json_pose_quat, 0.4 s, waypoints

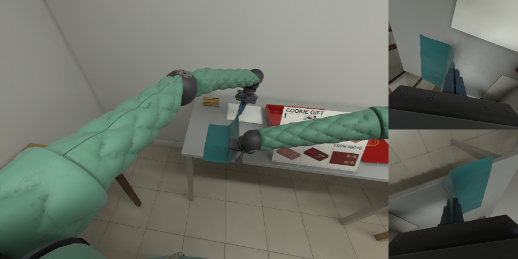R 674 -123 891, 43 18 -88, 0 98 20, 2. L 924 -150 940, -24 18 -95, 1 -98 -19, 2. Base. Head 9 46. Camera 148 8 1566, 68 11 -72, 15 -99 0
{"right": {"position": [0.674, -0.123, 0.891], "rotation": [0.220, 0.021, 0.971, 0.096], "gripper": 0.002}, "left": {"position": [0.924, -0.150, 0.940], "rotation": [0.096, -0.988, -0.016, 0.122], "gripper": 0.002}, "base": [0.000, 0.000, 0.000], "head": [0.149, 0.798]}

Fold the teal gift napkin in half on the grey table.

{"right": {"position": [0.673, -0.124, 0.890], "rotation": [0.220, 0.020, 0.971, 0.094], "gripper": 0.000}, "left": {"position": [0.924, -0.150, 0.939], "rotation": [0.093, -0.988, -0.016, 0.122], "gripper": 0.004}, "head": [0.148, 0.798]}
